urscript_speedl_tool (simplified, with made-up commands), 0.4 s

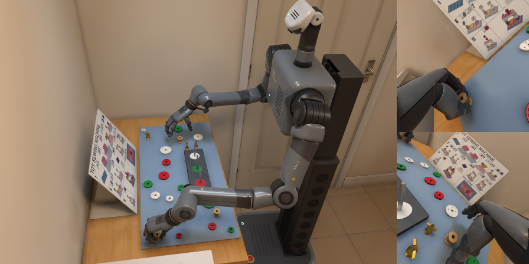R -75 1101 1378, -5 100 -2, -91 -5 -41, 96, tips 17 -13 122, 29 106 123, 6 107 125, -18 107 121. L -140 1149 791, -6 100 0, 100 6 2, 14, tips 16 -29 124, 25 -60 125, 6 -59 124, -13 -54 121. Base. Camera 1181, 1 63 78, 100 -2 0

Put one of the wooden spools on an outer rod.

right: speedl(in_tool([0.000, 0.000, 0.000, 0.00, 0.00, 0.00]), a=5)
right: rq_move(0)
right: set_thumb([0.000, 0.000, 0.000])
right: set_index([0.000, 0.000, 0.000])
right: set_middle([0.000, 0.000, 0.000])
right: set_ring([0.000, 0.000, 0.000])
left: speedl(in_tool([0.058, 0.032, -0.090, 0.00, 0.00, 0.00]), a=5)
left: rq_move(254)
left: set_thumb([0.002, -0.005, 0.000])
left: set_index([0.000, 0.000, 0.000])
left: set_middle([0.000, 0.003, -0.002])
left: set_ring([0.000, 0.000, 0.000])
set_base([0.000, 0.000, 0.000])
